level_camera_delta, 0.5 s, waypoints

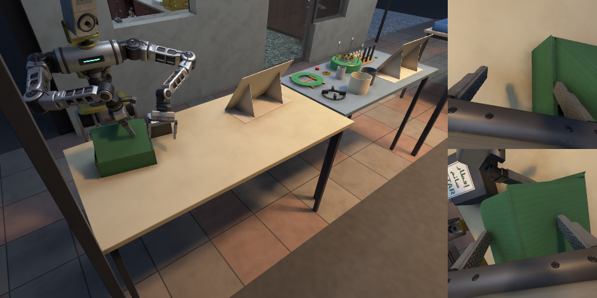R -445 714 1075, 21 95 23, 37 14 -92, 110. L -309 792 1094, -4 78 -62, -96 -20 -19, 110. Base. Camera 881, 0 62 78, 100 1 0

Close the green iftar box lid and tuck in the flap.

R505523487469500488461 L500507501502500498501 B500500500
